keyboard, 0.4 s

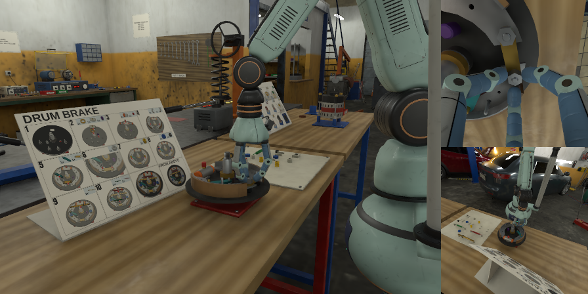R 68 265 738, 0 100 0, 34 0 -94, 21, tips 0 -18 146, 16 9 147, -16 9 147. Base. Camera 355, 0 25 97, 100 1 0

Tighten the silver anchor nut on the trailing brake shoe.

> f5 q32
